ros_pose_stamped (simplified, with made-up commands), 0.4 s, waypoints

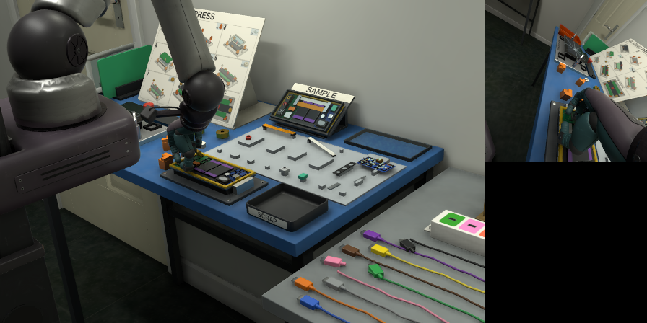R 356 150 24, -3 6 -100, 25 97 5, 7, tips 17 31 107, 18 63 108, 7 44 74, -10 40 66, -21 39 59. Base. Camera -308 -952 617, 54 73 -42, 78 -63 -8
pose: {position: {x: 0.3556, y: 0.1503, z: 0.0236}, orientation: {x: -0.127, y: -0.991, z: -0.027, w: 0.017}}
gripper: {position: 0.0069}
thumb: {thumb_x: 0.0173, thumb_y: 0.0314, thumb_z: 0.1065}
index: {index_x: 0.0179, index_y: 0.0630, index_z: 0.1081}
middle: {middle_x: 0.0066, middle_y: 0.0436, middle_z: 0.0736}
ring: {ring_x: -0.0098, ring_y: 0.0400, ring_z: 0.0661}
little: {little_x: -0.0214, little_y: 0.0393, little_z: 0.0593}
base: {forward: 0.0000, left: 0.0000, turn_left: 0.000}

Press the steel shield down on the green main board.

pose: {position: {x: 0.3561, y: 0.1507, z: 0.0272}, orientation: {x: -0.128, y: -0.991, z: -0.027, w: 0.017}}
thumb: {thumb_x: 0.0172, thumb_y: 0.0314, thumb_z: 0.1065}
index: {index_x: 0.0176, index_y: 0.0629, index_z: 0.1081}
middle: {middle_x: 0.0066, middle_y: 0.0434, middle_z: 0.0733}
ring: {ring_x: -0.0098, ring_y: 0.0400, ring_z: 0.0654}
little: {little_x: -0.0210, little_y: 0.0395, little_z: 0.0585}
